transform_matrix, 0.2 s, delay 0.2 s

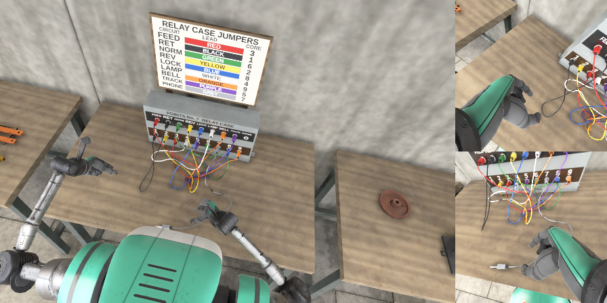R 379 19 960, -15 66 -74, 95 -11 -28, 28, tips 15 17 124, 15 76 126, 7 44 74, -10 40 66, -22 39 60. L 465 386 1023, 23 -70 -67, -58 -66 48, 27, tips 15 -18 124, 15 -76 125, 6 -43 74, -10 -40 66, -22 -39 59. Base. Camera -89 -86 2055, 60 3 -80, 19 -98 11
right matrix: 0.264 0.953 -0.147 0.379 0.746 -0.105 0.658 0.019 0.612 -0.283 -0.739 0.960; gripper: 0.028; thumb: 0.015 0.017 0.124; index: 0.015 0.076 0.126; middle: 0.007 0.044 0.074; ring: -0.010 0.040 0.066; little: -0.022 0.039 0.060
left matrix: 0.780 -0.581 0.235 0.465 -0.279 -0.658 -0.700 0.386 0.561 0.480 -0.675 1.023; gripper: 0.027; thumb: 0.015 -0.018 0.124; index: 0.015 -0.076 0.125; middle: 0.006 -0.043 0.074; ring: -0.010 -0.040 0.066; little: -0.022 -0.039 0.059
base: 0.000 0.000 0.000

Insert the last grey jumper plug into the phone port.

right matrix: -0.033 0.995 -0.092 0.341 0.768 0.085 0.635 0.106 0.639 -0.050 -0.767 0.934; gripper: 0.027; middle: 0.007 0.044 0.075; little: -0.021 0.039 0.059
left little: -0.021 -0.039 0.059
